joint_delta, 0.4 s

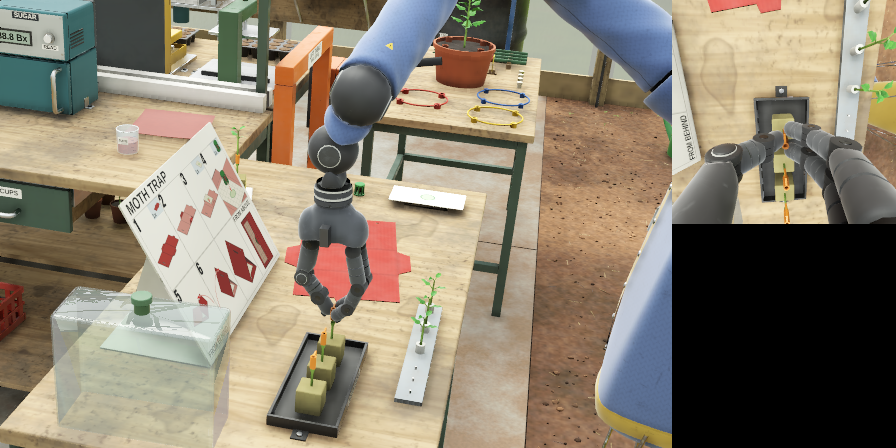R joints 125 2 -123 112 -47 26 7, 600 132 107, -7 0 -100, -98 -19 7, 0, tips 0 -10 177, 15 9 178, -15 11 179. Torso joints 644. Base. Camera 2 1352 879, 40 -81 -42, -88 -47 7

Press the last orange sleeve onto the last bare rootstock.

R497499499499500497499500t500507498i500498500m500489496 B500500500
